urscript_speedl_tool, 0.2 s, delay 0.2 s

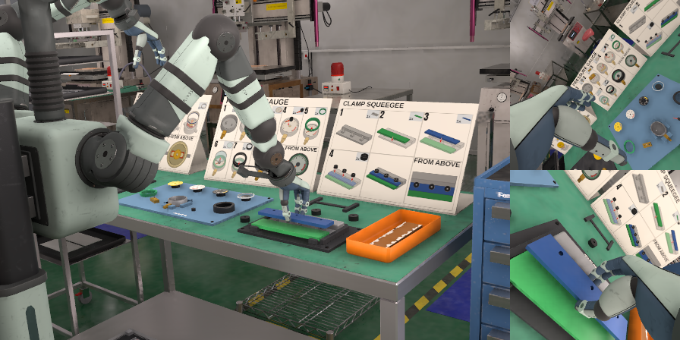R 68 449 1357, 1 100 1, 64 -1 77, 31, tips 13 16 104, 20 59 105, 6 59 105, -9 36 47. L -288 79 1608, 0 100 0, -64 0 -77, 81, tips 13 10 103, 18 -89 104, 3 -89 105, -11 -90 102. Base. Camera 1298, -1 24 97, 100 6 0

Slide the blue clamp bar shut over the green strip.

speedl(in_tool([0.000, 0.000, 0.012, 0.03, -0.03, 0.00]), a=5) # right
rq_move(204) # right
set_thumb([0.000, -0.006, 0.000]) # right
set_index([0.000, 0.005, 0.000]) # right
set_middle([0.000, 0.000, 0.000]) # right
set_ring([0.000, 0.000, 0.000]) # right
speedl(in_tool([0.000, 0.000, 0.000, 0.00, 0.00, 0.00]), a=5) # left
rq_move(0) # left
set_thumb([0.000, 0.000, 0.000]) # left
set_index([0.000, 0.000, 0.000]) # left
set_middle([0.000, 0.000, 0.000]) # left
set_ring([0.000, 0.000, 0.000]) # left
set_base([0.000, 0.000, 0.00])
